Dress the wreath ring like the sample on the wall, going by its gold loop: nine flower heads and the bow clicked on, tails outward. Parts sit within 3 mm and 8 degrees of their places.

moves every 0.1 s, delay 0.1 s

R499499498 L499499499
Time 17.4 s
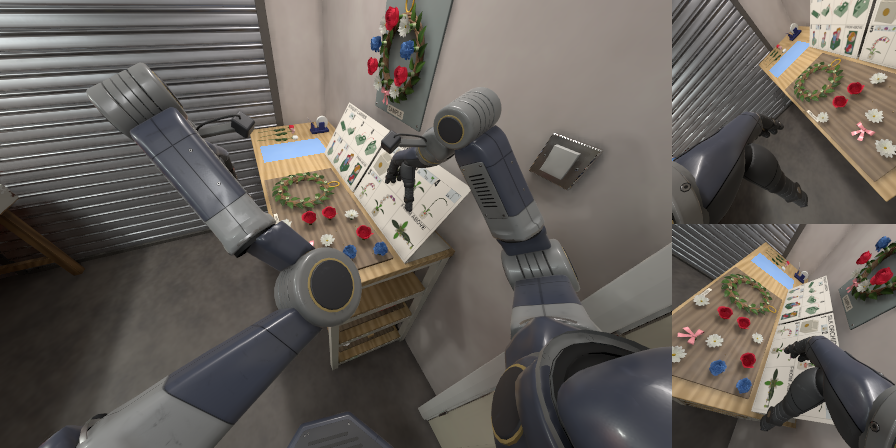C543 R538582367500600500479500598096t515488623i521606624m504606625r487607622l472604602e591585312 L441573351500600500521500402096t515512623i521394624m504394625r487393622l472396602e494566290 E488543

R499497498 L499497499
R499492499e499492500 L499492498e499493500
R499484499e500485500 L499485498e500485500
R499478498e500479501 L499478498e499479501
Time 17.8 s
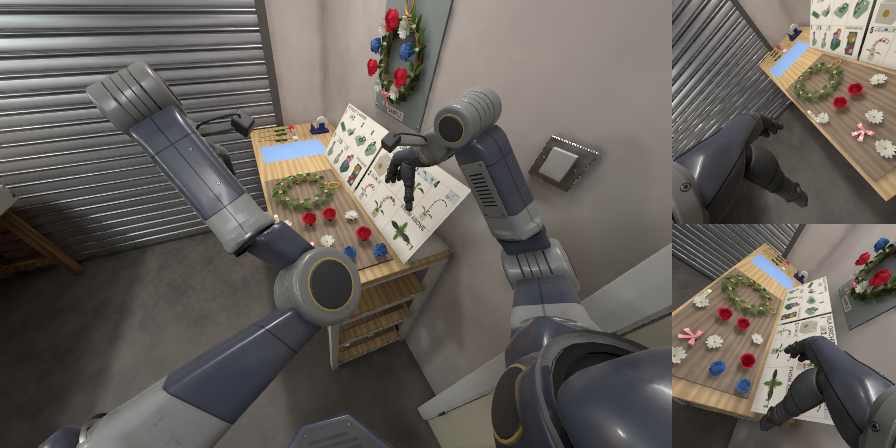C543 R538581367500600500479500598096t515488623i521606624m504606625r487607622l472604602e591585312 L441572351500600500521500402096t515512623i521394624m504394625r487393622l472396602e494566290 E488543

R499475498e499477502 L499475498e498478502
R499475499e499477502 L499475498e498478501
R499478499e499480501 L499479499e499480501
R500480499e499481500 L499481499e499481501
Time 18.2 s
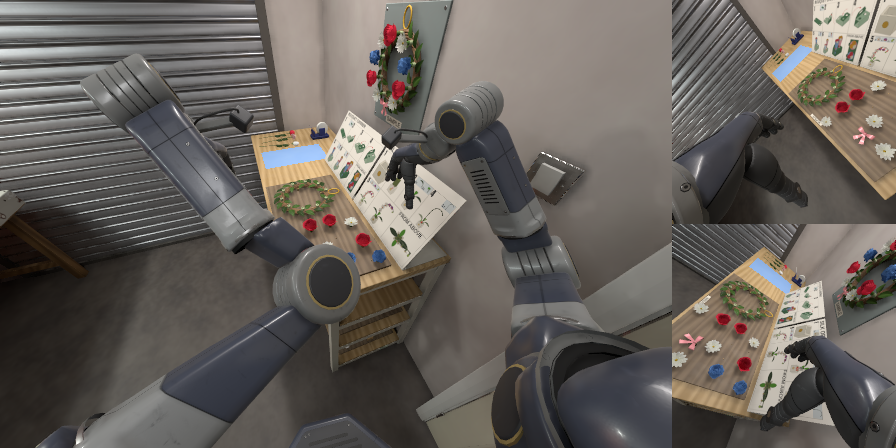C543 R538580367500600500479500598096t515488623i521606624m504606625r487607622l472604602e591585313 L441570351500600500521500402096t515512623i521394624m504394625r487393622l472396602e493566290 E488543

R500479499e499480500 L499480499e499480500
R499479498e500480500 L499480498e500479500
R499480498e500481500 L499480498e500481500
R499480498e500481500 L499480498e499481501
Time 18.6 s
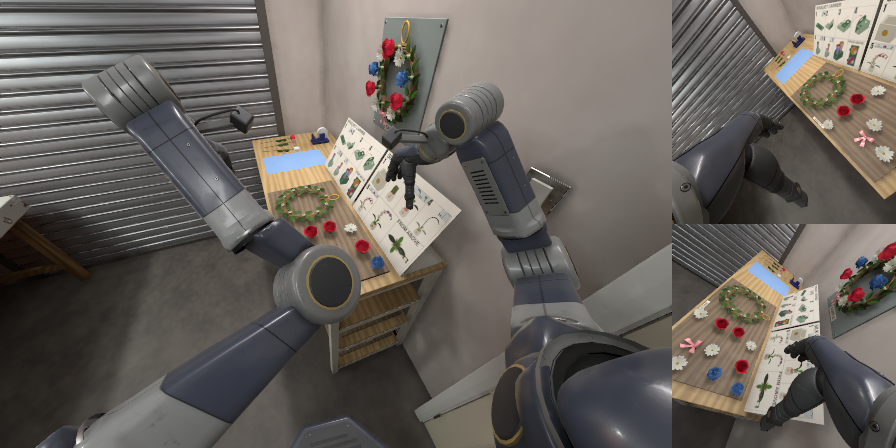C543 R538580366500600500479500598096t515488623i521606624m504606625r487607622l472604602e591585312 L441571351500600500521500402096t515512623i521394624m504394625r487393622l472396602e494566290 E488543

R499481499e500482500 L499482498e499482500
R499486499e500485498 L499487498e500485500
R499493498 L499493499e501492499
R499498498 L499498499e500498500
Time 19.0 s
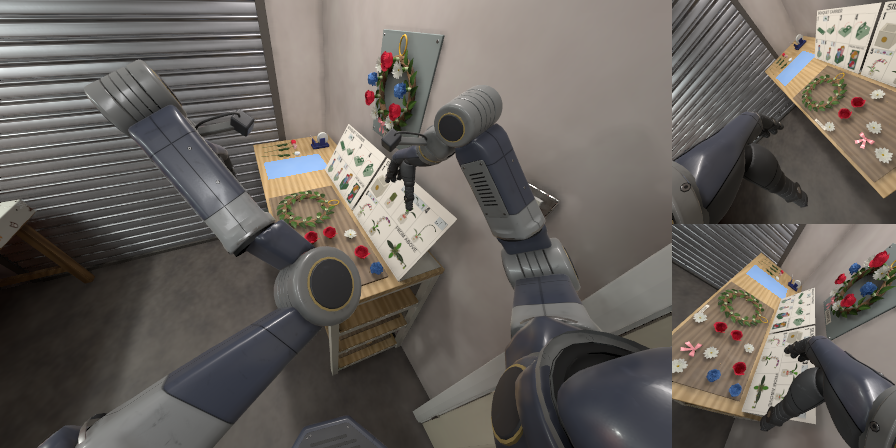C543 R538581367500600500479500598096t515488623i521606624m504606625r487607622l472604602e591586312 L441573351500600500521500402096t515512623i521394624m504394625r487393622l472396602e494567290 E488543

hold
hold
hold
hold
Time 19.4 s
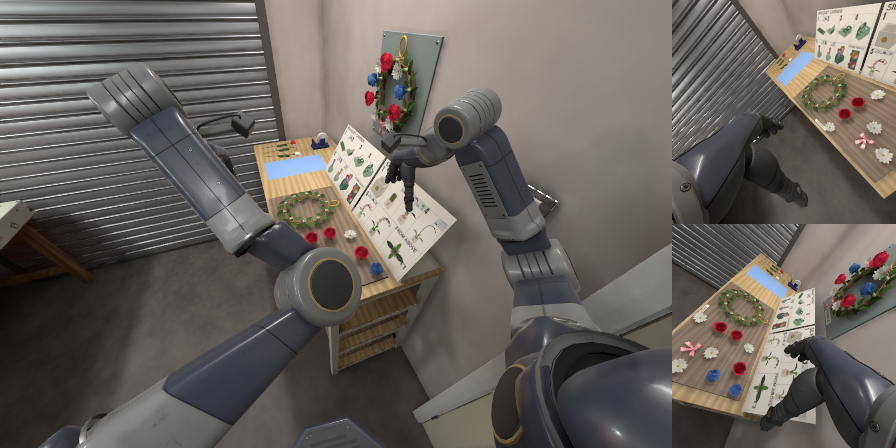C543 R538582367500600500479500598096t515488623i521606624m504606625r487607622l472604602e591585312 L441573351500600500521500402096t515512623i521394624m504394625r487393622l472396602e494566290 E488543

L499500498
L498502499
L497504501501501501500e497507502
L496507502501502502500e495511503
L495510503502503502500e492516504
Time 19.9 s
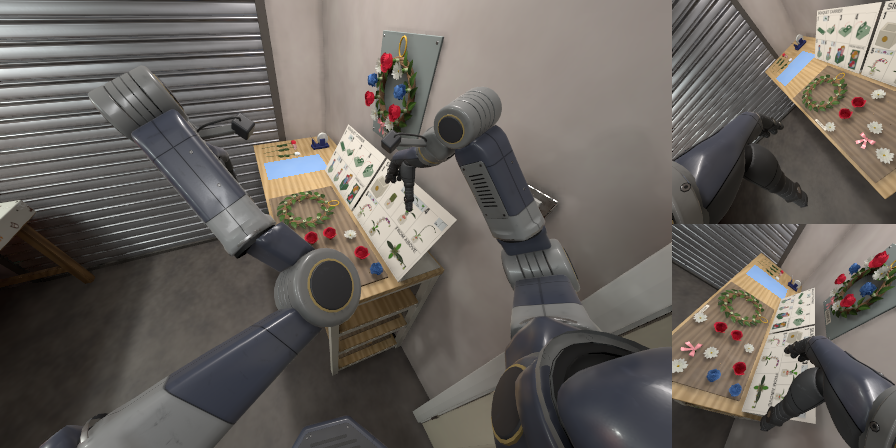C543 R538581367500600500479500598096t515488623i521606624m504606625r487607622l472604602e591585312 L441573352499600500520500402096t515512623i521394624m504394625r487393622l472396602e493567290 E488543

L494512504502503502500e491518504
L492515505502503503500e491521503
L491518505502504503500e489524503
L490521505502505503500e486528502
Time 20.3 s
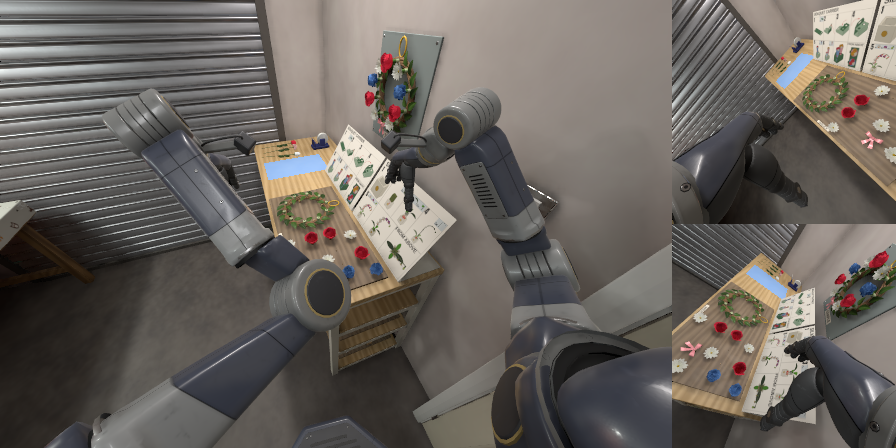C543 R538581367500600500479500598096t515488623i521606624m504606625r487607622l472604602e591585312 L438580355495600503515504401096t515512623i521394624m504394625r487393622l472396602e489578292 E488543

L489524505502506504500e485531500
L488526504503507505500e483533498
L486528502503507505500e481535496
L484531500502508505500e478536494
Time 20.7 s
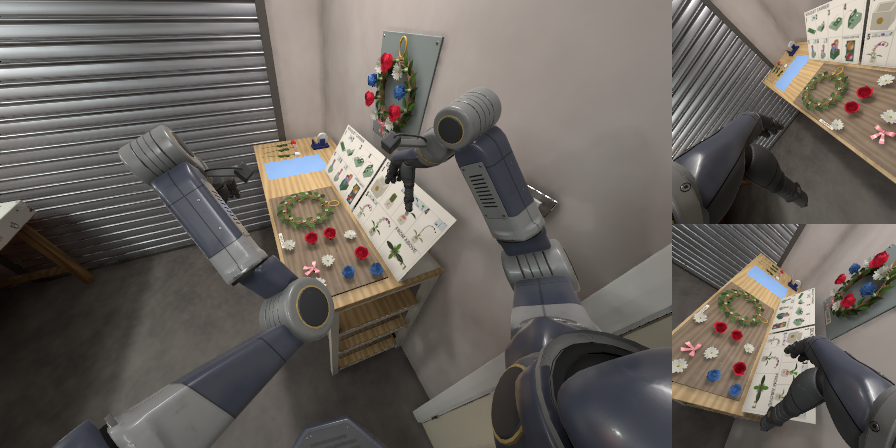C543 R538582367500600500479500598096t515488623i521606624m504606625r487607622l472604602e591585312 L433591357488599507505508400096t515512623i521394624m504394625r487393622l472396602e482593291 E488543

L482533497502509506500e476538491
L480534494502509506500e474538488
L477535490502510507500e473538484
L474535486502511508500e472537480
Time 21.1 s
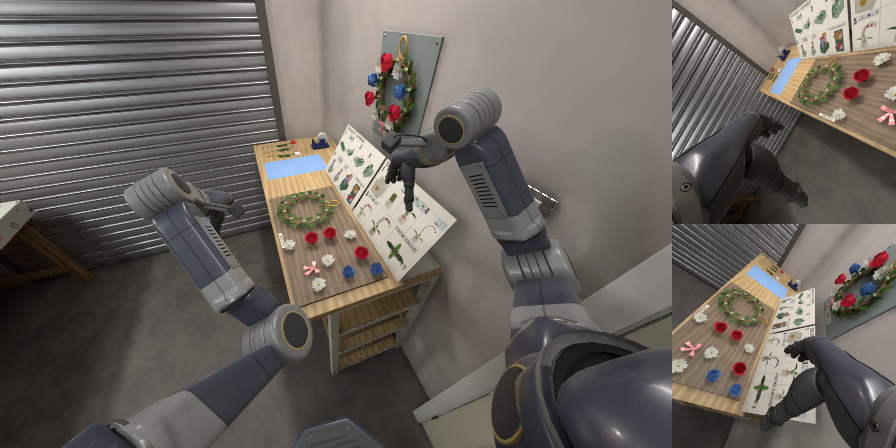C543 R538581366500600500479500598096t515488623i521606624m504606625r487607622l472604602e591585312 L425606356480597512491510401096t515512623i521394624m504394625r487393622l472396602e471610285 E488543

L473535482502511509500e471535475
L472535478501512510500e472533471
L472534474501512511500e473531467
L473533471501513511500e475529463
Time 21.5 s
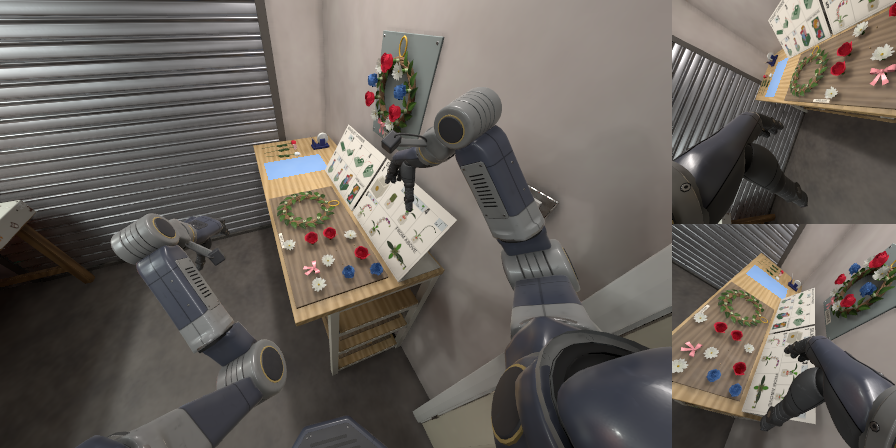C543 R539582367500600500479500598096t515488623i521606624m504606625r487607622l472604602e591585312 L414620350470594517474509404096t515512623i521394624m504394625r487393622l472396602e462621276 E488543

L476531468501513510500e478525460
L480529465501512509500e482521457
L485528463501512508500e486518455
L489525462501512507500e490514454
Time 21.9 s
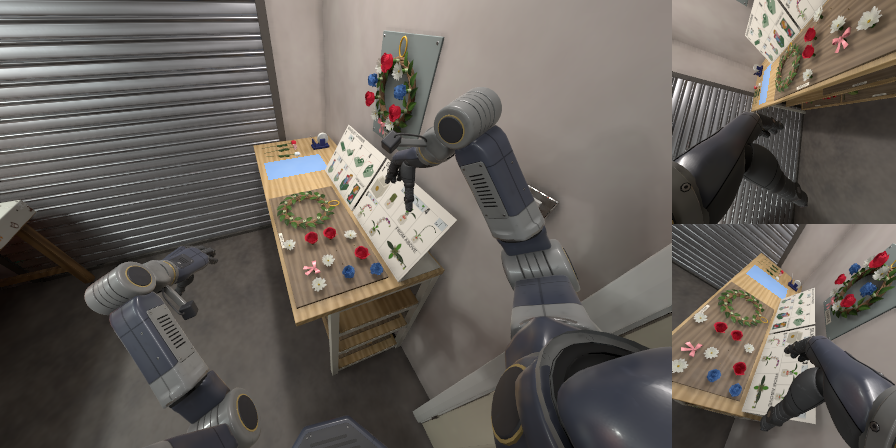C543 R539582367500600500479500598096t515488623i521606624m504606625r487607622l472604602e591585312 L404634337460588525455505411096t515512623i521394624m504394625r487393622l472396602e452633258 E488543

L493523461501512506500e494509454
L497520461502511505500e498506454
L500517462502511505500e502503455
L503514463502510504500
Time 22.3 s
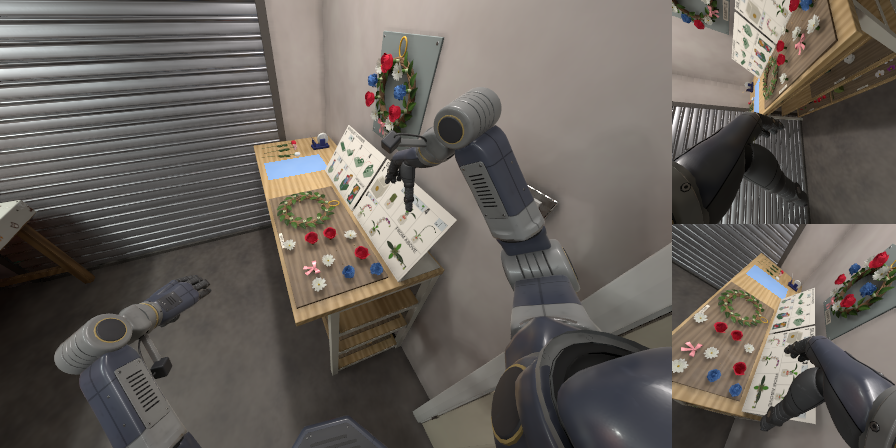C543 R539582367500600500479500598096t515488623i521606624m504606625r487607622l472604602e591585312 L401644320457583535439502421096t515512623i521394624m504394625r487393622l472396602e450638236 E488543

L507512465503508502500
L509509467503507502500
L510506469503507501500e512493466
L511504472504506501500e514491471
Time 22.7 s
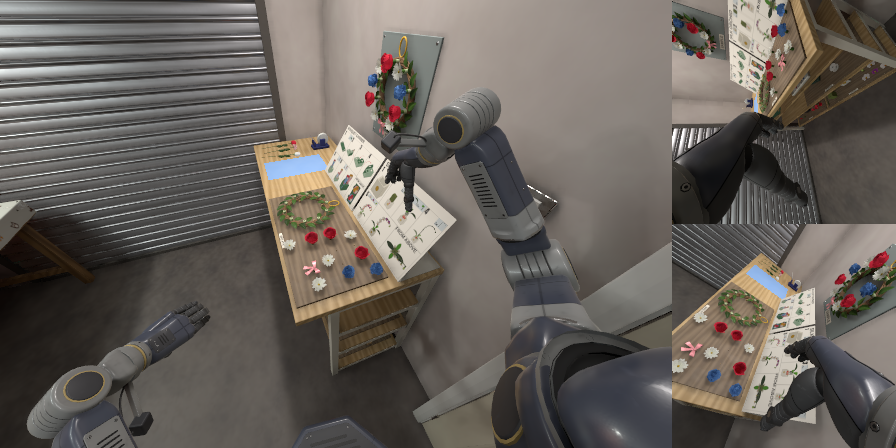C543 R538582367500600500479500598096t515488623i521606624m504606625r487607622l472604602e591585312 L404649304458579545428502430096t515512623i521394624m504394625r487393622l472396602e455635214 E488543

L512503475504505500500e515490473
L512501478504504500500e514490476
L511499481504503500500e514490480
L511499483503502499500
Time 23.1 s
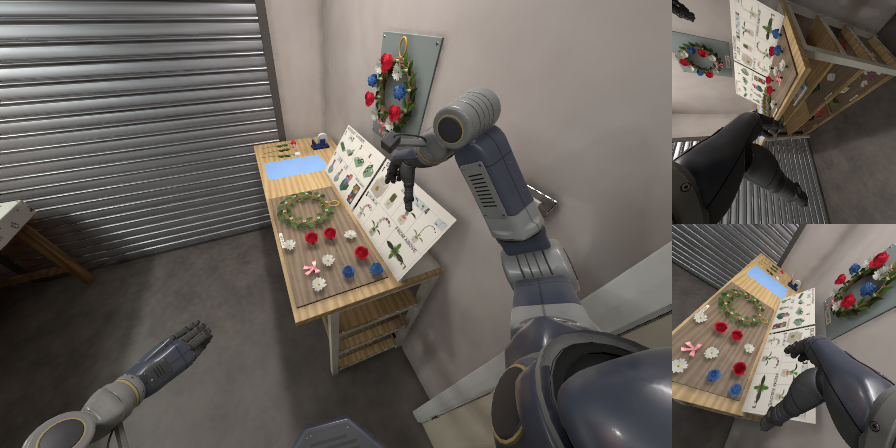C543 R538581367500600500479500598096t515488623i521606624m504606625r487607622l472604602e591585312 L409650294461576553423505436096t515512623i521394624m504394625r487393622l472396602e462630203 E488543

L510498486503502499500
L507498489503501500500
L506498491502501500500
L505498493
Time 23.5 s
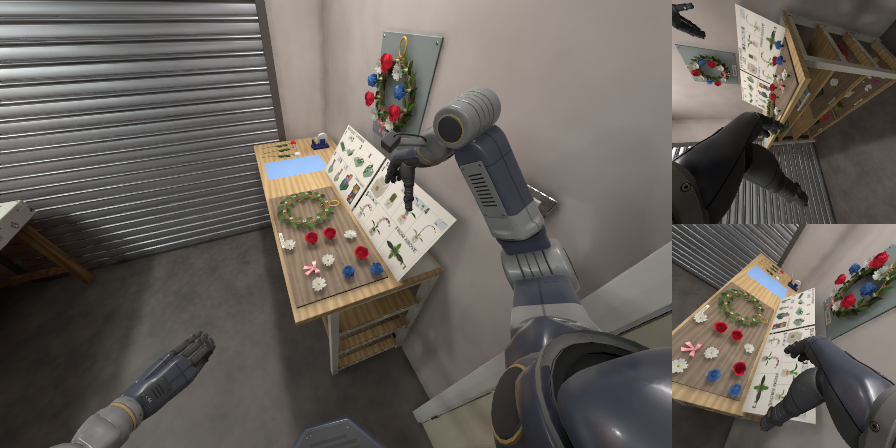C543 R538581367500600500479500598096t515488623i521606624m504606625r487607622l472604602e591585313 L413649290463574557422508438096t515512623i521394624m504394625r487393622l472396602e465627198 E488543

L503498495501500500500
hold
hold
hold
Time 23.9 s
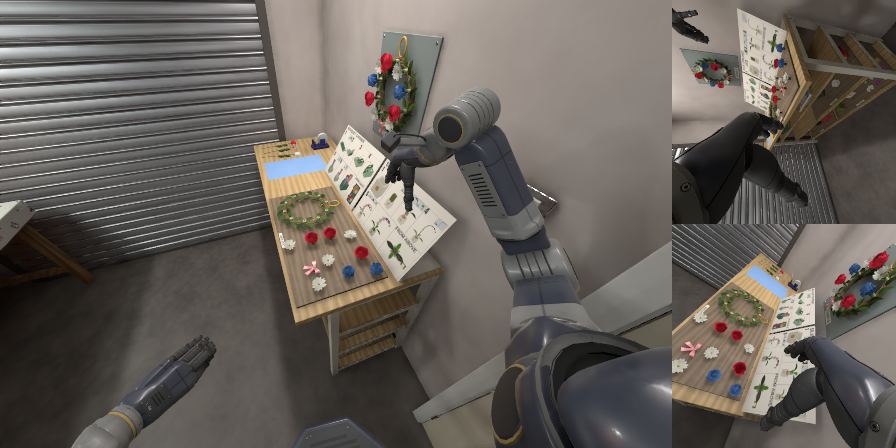C543 R538581367500600500479500598096t515488623i521606624m504606625r487607622l472604602e591585313 L415648288463573558422509438096t515512623i521394624m504394625r487393622l472396602e467625195 E488543

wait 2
L499500498
hold
L500500498
hold
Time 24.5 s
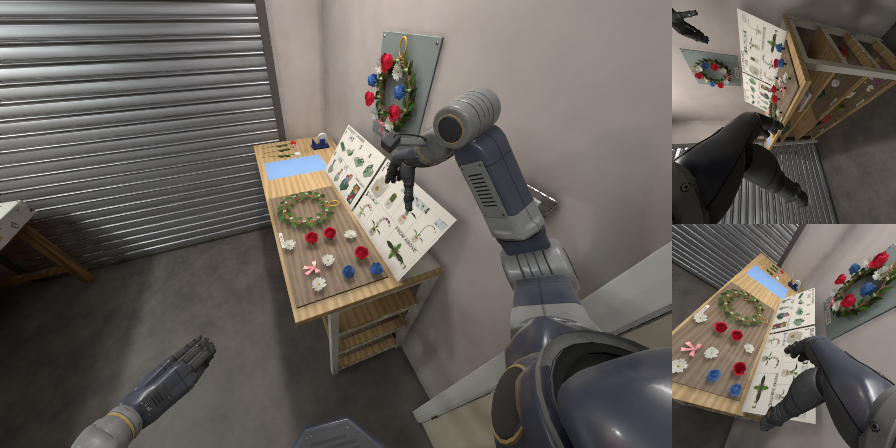C543 R538581367500600500479500598096t515488623i521606624m504606625r487607622l472604602e591585313 L415648288463573558422509438096t515512623i521394624m504394625r487393622l472396602e467625196 E488543

hold
hold
R499500498500499500500
R498502498501497500500e496506500
R497504499501495501500e494512499
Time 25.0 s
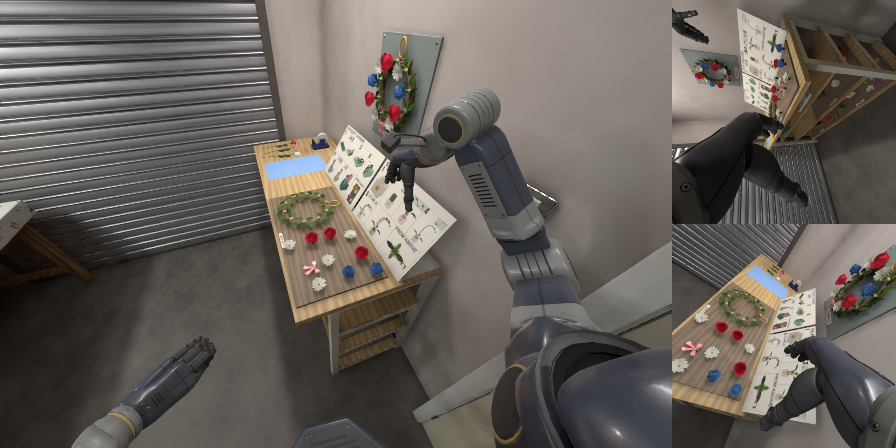C543 R538582367500600500478500598096t515488623i521606624m504606625r487607622l472604602e591585312 L415648288463573558422509438096t515512623i521394624m504394625r487393622l472396602e467625195 E488543

R495506498502492501500e490517499
R494509498502490501500e488524497
R494512498503488502500e483527496
R495515498504486502500e480533492
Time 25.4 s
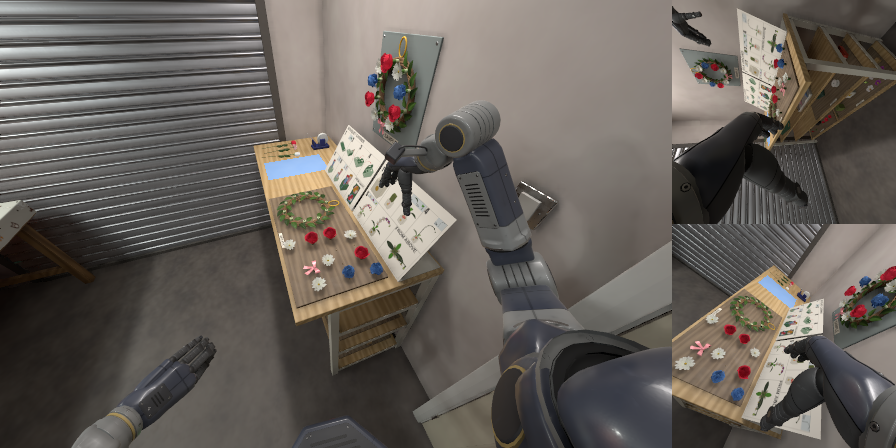C543 R536586367497600503463496593096t515488623i521606624m504606625r487607622l472604602e585596311 L415649288463573558422509438096t515512623i521394624m504394625r487393622l472396602e467625195 E488543

R496519497504486501500e477536489
R498524496504486501500e475537486
R500529494505486500500e474538481
R503533493505487499500e473537477
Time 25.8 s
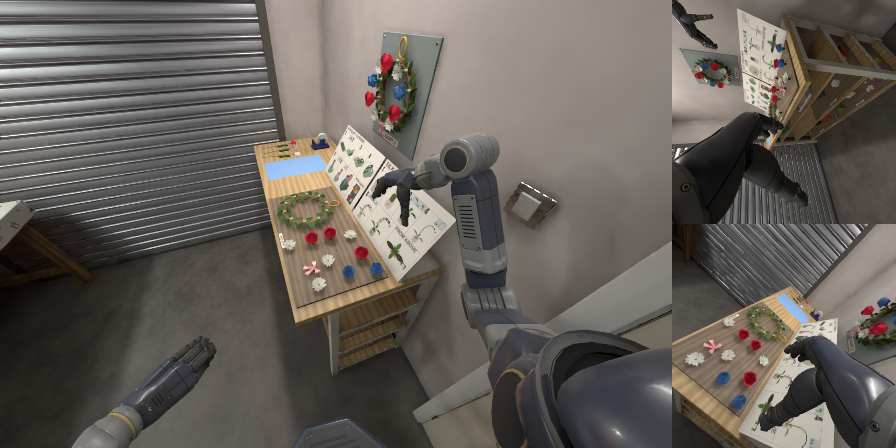C543 R535595366494600508446490584096t515488623i521606624m504606625r487607622l472604602e577608307 L415649287463573558422509438096t515512623i521394624m504394625r487393622l472396602e467625195 E488543

R506537492505489498500e472535473
R508541489504490497500e473532470
R510543486503490496500e475528467
R512543483502491495500e477523466
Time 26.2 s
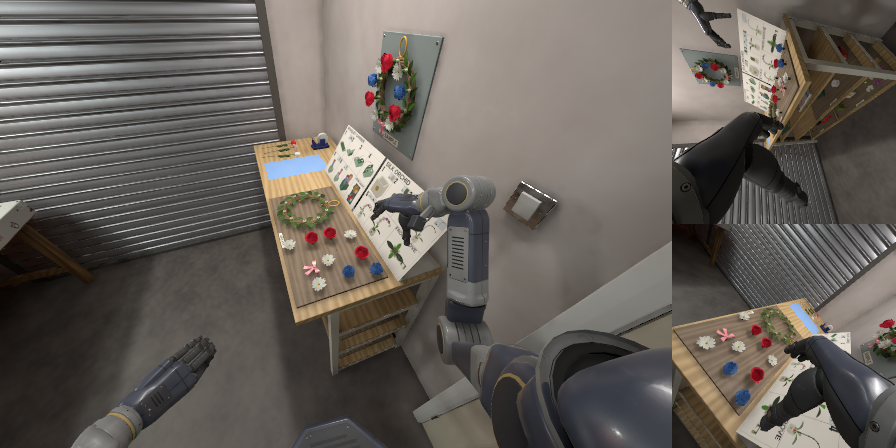C543 R538612363496599513433487573096t515488623i521606624m504606625r487607622l472604602e566624295 L415648288463573558422509438096t515512623i521394624m504394625r487393622l472396602e467625195 E488543

R513543481501492494500e479520467
R513541480500493493500e482516468
R513537479500494493500e486512471
R512531480500495493500e488509474
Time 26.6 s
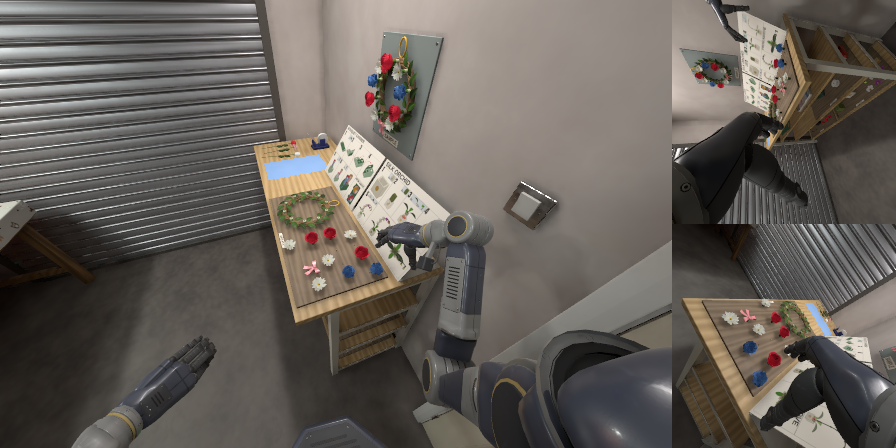C543 R544631355503599515424493564096t515488623i521606624m504606625r487607622l472604602e556633280 L415649288463573558422509438096t515512623i521394624m504394625r487393622l472396602e467625195 E488543

R511525483499496494500e491506479
R508519486499497496500e494504485
R505512490499498497500e496503490
R502505495
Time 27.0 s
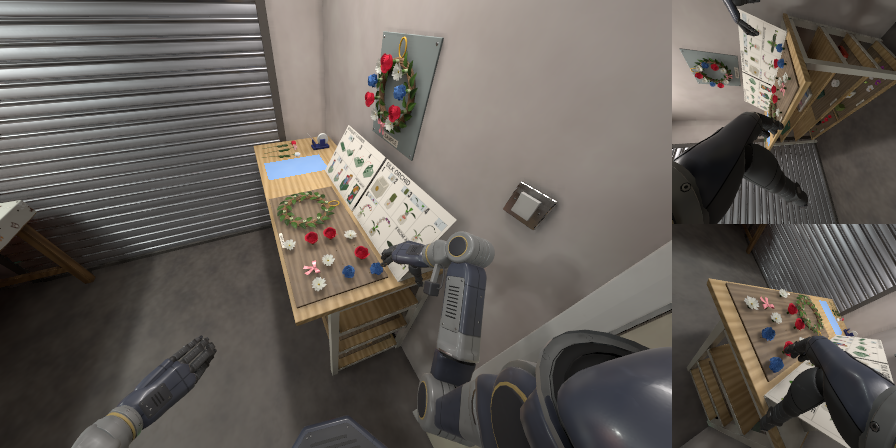C543 R548641348509599514420499560096t515488623i521606624m504606625r487607622l472604602e552636270 L415649288463573558422509438096t515512623i521394624m504394625r487393622l472396602e467625196 E488543

R501500498
hold
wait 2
R500500499500499500500
hold
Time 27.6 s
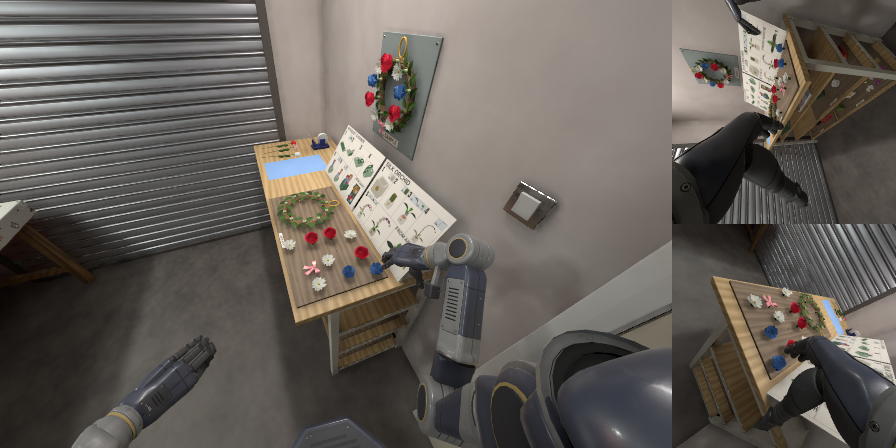C543 R549642348510599514419500559096t515488623i521606624m504606625r487607622l472604602e552636269 L415649288463573558422509438096t515512623i521394624m504394625r487393622l472396602e467625196 E488543

R500499499 B501502498
B503506495
L499500499 B505510492
B507514489
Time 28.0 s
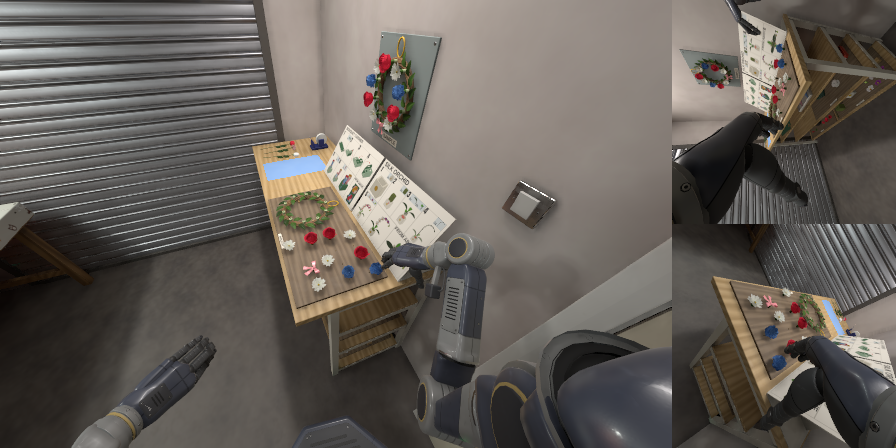C543 R548642348510599514419500559096t515488623i521606624m504606625r487607622l472604602e552636269 L414648288463573558422509438096t515512623i521394624m504394625r487393622l472396602e467625196 E488543

B509517486
B510521483
B512525480
B514529476
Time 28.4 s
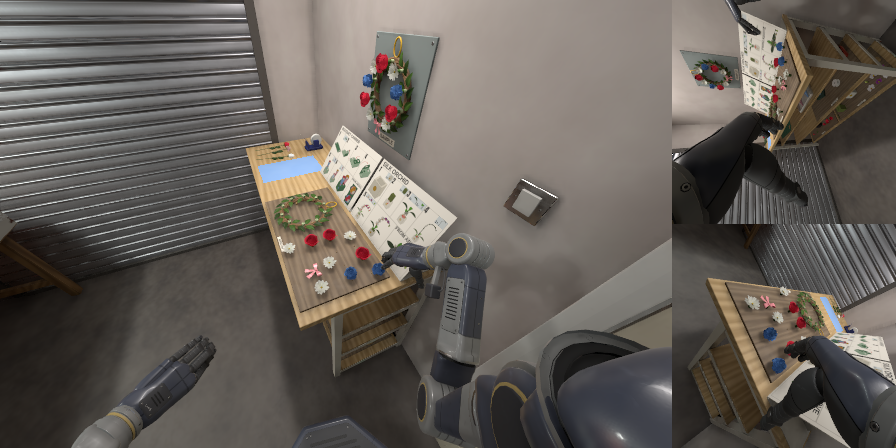C543 R549642348510599514419500559096t515488623i521606624m504606625r487607622l472604602e553636269 L414649288463573558422509438096t515512623i521394624m504394625r487393622l472396602e469625195 E488543

B517532473
B518535470
B520539468
B522542466
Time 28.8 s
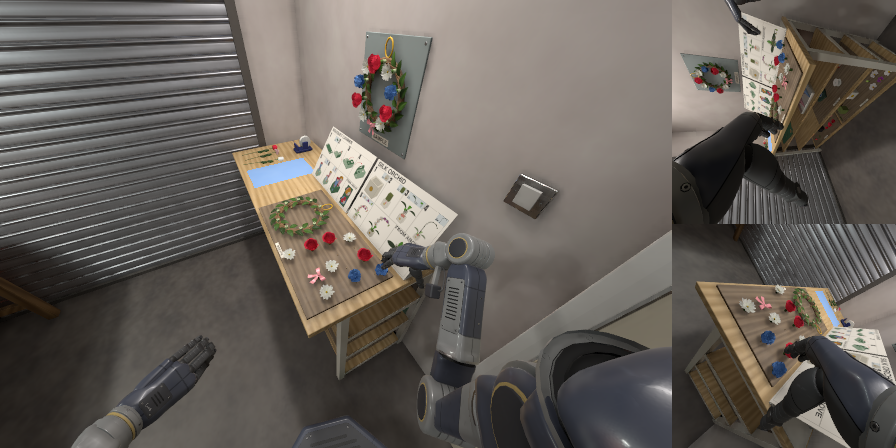C543 R549642348510599514419500559096t515488623i521606624m504606625r487607622l472604602e554636270 L414648288463573558422509438096t515512623i521394624m504394625r487393622l472396602e470625195 E488543

B524545463
B525547460
B526550458
B527552456
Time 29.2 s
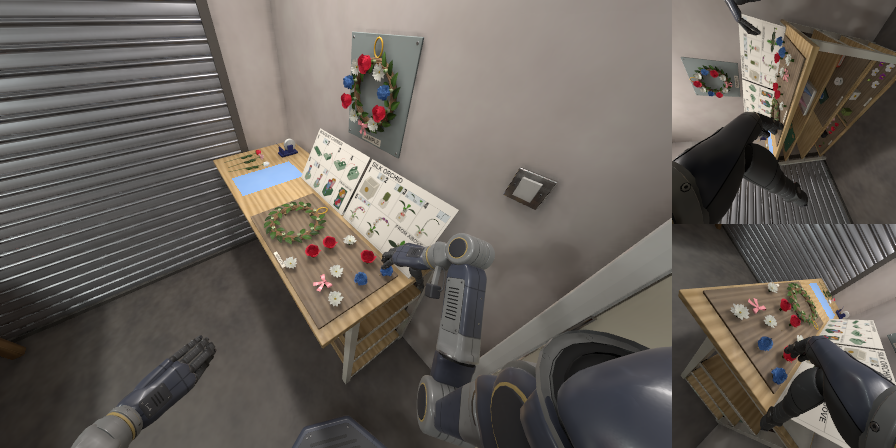C543 R549642348510599514419500559096t515488623i521606624m504606625r487607622l472604602e554636270 L415649288463573558422509438096t515512623i521394624m504394625r487393622l472396602e470625195 E488543

B529555454
B530557453
B531558451
B532560450
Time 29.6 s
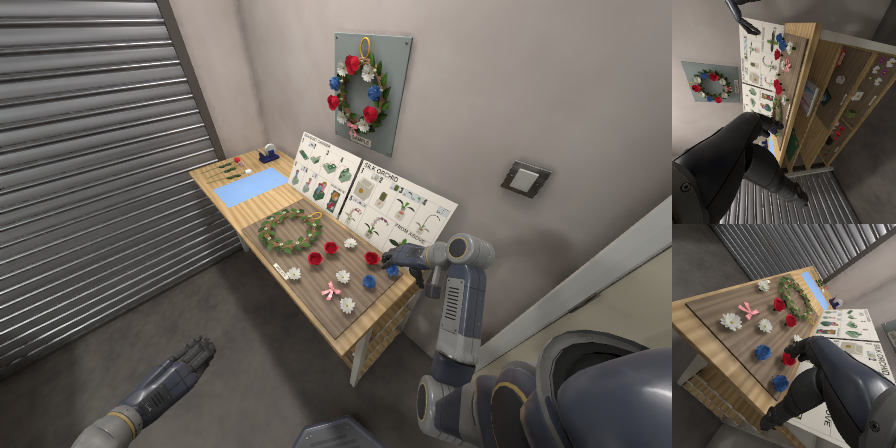C543 R549642348510599514419500559096t515488623i521606624m504606625r487607622l472604602e555636270 L415648288463573558422509438096t515512623i521394624m504394625r487393622l472396602e471625195 E488543

B534562448
B534563447
B534563447
B535564446
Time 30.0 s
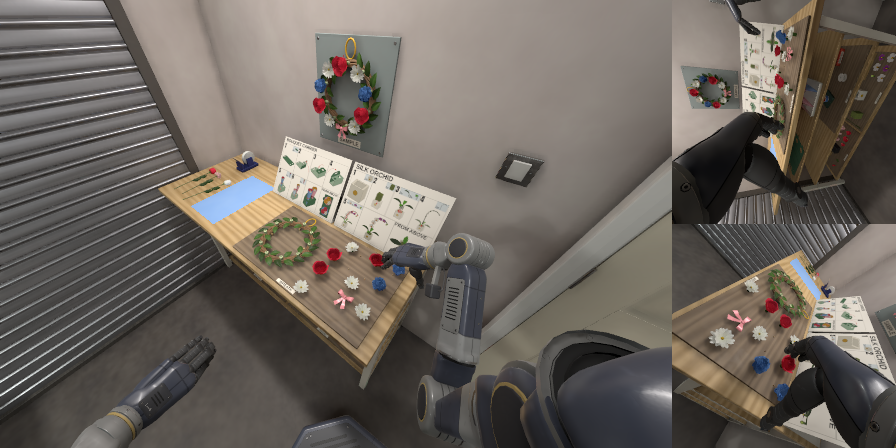C543 R549642348510599514419500559096t515488623i521606624m504606625r487607622l472604602e552636269 L415649288463573558422509438096t515512623i521394624m504394625r487393622l472396602e467625196 E488543

B536565445
B536566445
B535566445
B535565445
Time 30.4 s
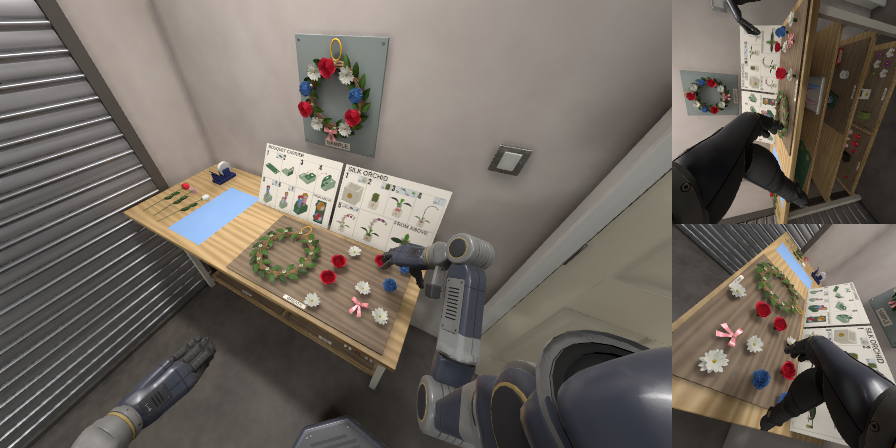C543 R549642348510599514419500559096t515488623i521606624m504606625r487607622l472604602e555636270 L415649288463573558422509438096t515512623i521394624m504394625r487393622l472396602e472625194 E488543

B535564446
B535564446
B534564447
B534562448
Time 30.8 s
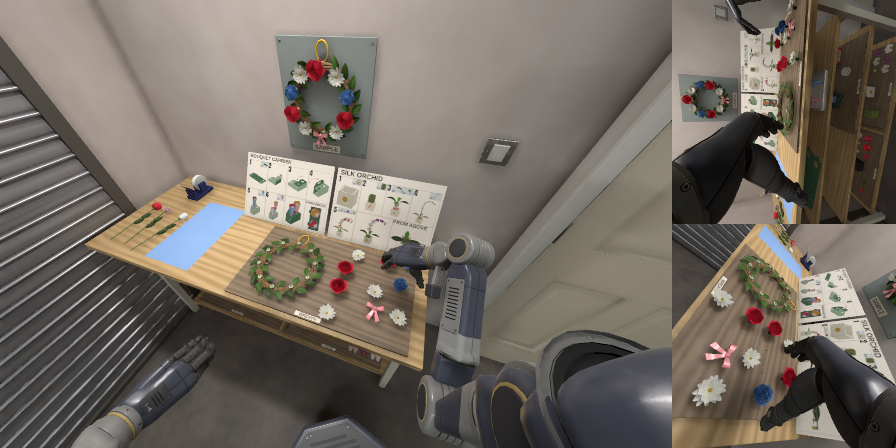C543 R549642348510599514419500559096t515488623i521606624m504606625r487607622l472604602e555636270 L415649288463573558422509438096t515512623i521394624m504394625r487393622l472396602e472625194 E488543

B533561449
B532560450
B531558451
B530556453
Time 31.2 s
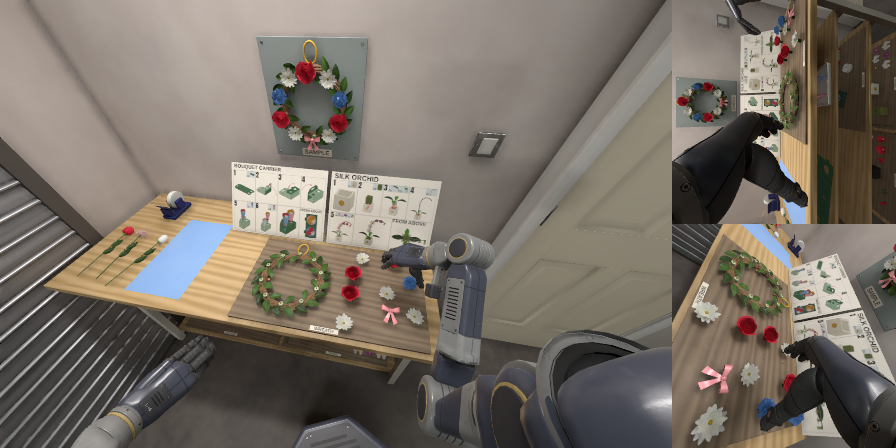C543 R549642348510599514419500559096t515488623i521606624m504606625r487607622l472604602e555636269 L415649288463573558422509438096t515512623i521394624m504394625r487393622l472396602e472625194 E488543

B528554455
B527551457
B526549459
B524546461
